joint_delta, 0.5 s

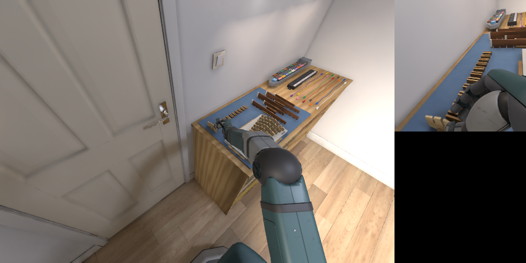R joints -55 59 75 -10 68, 480 665 892, -15 76 -63, 99 12 -9, 14, tips 15 33 124, 21 61 126, 4 61 126. Torso joints 613. Base. Head 52 49. Camera -11 235 1562, 41 52 -75, 78 -62 0

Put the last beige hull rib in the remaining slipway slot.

R493543447510507490t500505500i500494500m500494500 B500500500
